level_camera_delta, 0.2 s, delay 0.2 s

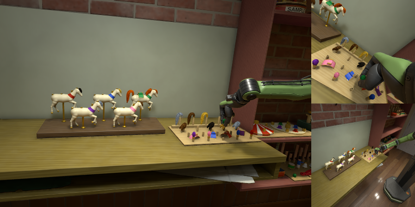R 338 316 975, 0 99 12, -23 -12 97, 2, tips 14 30 124, 17 51 125, 7 43 68, -10 40 60. Base. Camera 412, 2 25 97, 100 -7 0

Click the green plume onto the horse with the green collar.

R455422524506506495498t504512497i501494498m500501497r500501498 B500500500
